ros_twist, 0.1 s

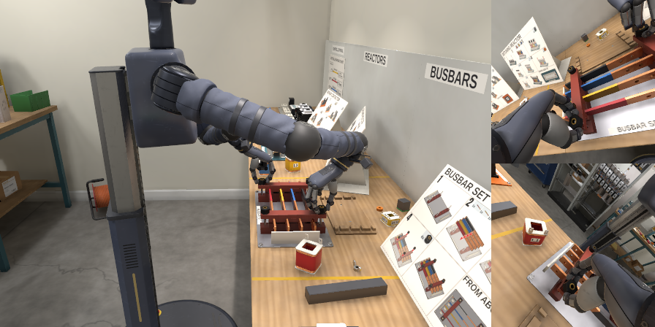R 482 -232 939, 0 -1 -100, -100 1 0, 24, tips 15 26 125, 24 63 126, 6 65 126, -10 40 66, -21 39 59. L 365 25 939, 0 0 -100, -100 -4 0, 25, tips 15 -28 124, 24 -67 126, 7 -69 125, -10 -40 66, -21 -39 60. Base. Camera 22 -1133 1464, 22 91 -36, 97 -24 -1

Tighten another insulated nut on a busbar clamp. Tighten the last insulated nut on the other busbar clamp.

right_twist: {linear: {x: 0.004, y: 0.000, z: -0.001}, angular: {x: 0.00, y: 0.00, z: -0.99}}
right_gripper: {position: 0.007}
right_thumb: {thumb_x: 0.004, thumb_y: 0.051, thumb_z: -0.018}
right_index: {index_x: -0.007, index_y: -0.023, index_z: -0.004}
right_middle: {middle_x: 0.000, middle_y: -0.022, middle_z: -0.007}
right_ring: {ring_x: 0.000, ring_y: 0.000, ring_z: -0.010}
right_little: {little_x: 0.000, little_y: 0.000, little_z: -0.010}
left_twist: {linear: {x: 0.001, y: -0.004, z: 0.002}, angular: {x: 0.00, y: 0.00, z: -0.97}}
left_gripper: {position: 0.008}
left_thumb: {thumb_x: 0.005, thumb_y: -0.063, thumb_z: -0.023}
left_index: {index_x: -0.007, index_y: 0.033, index_z: -0.015}
left_middle: {middle_x: -0.005, middle_y: 0.030, middle_z: -0.015}
left_ring: {ring_x: 0.001, ring_y: -0.003, ring_z: -0.024}
left_little: {little_x: 0.004, little_y: 0.000, little_z: -0.015}
cmd_vel: {linear: {x: 0.000, y: 0.000}, angular: {z: 0.00}}
